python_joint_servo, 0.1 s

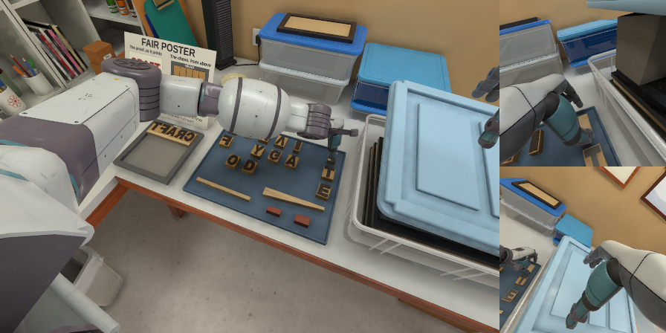R joints 92 49 -54 124 58 -99 60, 651 -168 1199, 0 0 -100, 100 0 0, 119, tips 21 -14 152, 30 130 154, 6 130 155. L joints 88 38 -92 97 31 -51 94, 785 41 850, 8 -33 -94, -99 -13 -3, 37, tips 21 -19 153, 22 -97 155, 8 -54 93. Torso joints 504. Camera 164 37 1465, 52 30 -80, 50 -87 0
right.servo_j([1.605, 0.862, -0.934, 2.159, 1.008, -1.736, 1.054])
right.gripper.move(0.119)
right.move_thumb(0.021, -0.014, 0.152)
right.move_index(0.030, 0.130, 0.154)
right.move_middle(0.006, 0.130, 0.155)
left.servo_j([1.529, 0.666, -1.612, 1.693, 0.543, -0.884, 1.643])
left.gripper.move(0.037)
left.move_thumb(0.021, -0.019, 0.153)
left.move_index(0.022, -0.097, 0.155)
left.move_middle(0.008, -0.054, 0.093)
torso.move(0.504)

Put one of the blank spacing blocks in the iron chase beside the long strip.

left.servo_j([1.492, 0.662, -1.603, 1.679, 0.481, -0.868, 1.671])
left.move_index(0.022, -0.098, 0.155)
